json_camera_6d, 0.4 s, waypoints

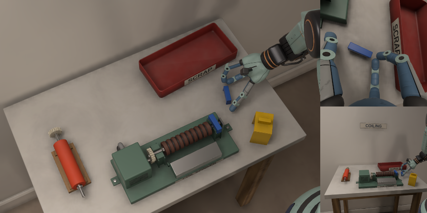R 212 -72 1490, -69 41 59, -12 -88 47, 61, tips 0 -89 144, 8 11 143, -8 10 139. Base. Camera 2109, -1 -48 -88
{"arm": {"position": [0.212, -0.072, 1.490], "rotation": [-0.713, -0.252, -0.654, -0.119, -0.876, 0.467], "gripper": 0.061, "thumb": [0.000, -0.089, 0.144], "index": [0.008, 0.011, 0.143], "middle": [-0.008, 0.010, 0.139]}, "base": [0.000, 0.000, 0.000]}

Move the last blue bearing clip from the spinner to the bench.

{"arm": {"position": [0.207, -0.107, 1.413], "rotation": [-0.710, -0.247, -0.659, -0.135, -0.871, 0.472], "gripper": 0.052, "thumb": [0.000, -0.081, 0.146], "index": [0.008, 0.006, 0.146], "middle": [-0.007, 0.006, 0.146]}, "base": [0.000, 0.000, 0.000]}
